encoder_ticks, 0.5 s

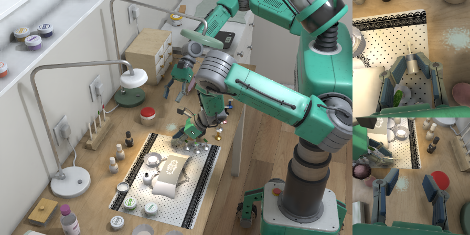R joints 103 36 59 99 -42 -15 133, 571 -63 127, 26 78 -57, 95 -31 0, 45. L joints 115 -5 34 110 45 53 142, 535 64 19, 69 2 -72, 2 -100 0, 19. Torso joints 235. Base. Camera 261 1226 1121, 17 -75 -64, -98 -19 -4
3216,2454,2724,3180,1568,1878,3559,45,3354,1989,2439,3296,2562,2655,3659,19,235,0,0,2048

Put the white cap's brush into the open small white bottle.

3220,2426,2713,3174,1570,1898,3573,45,3385,2182,2516,3372,2519,2612,3814,0,236,0,0,2048
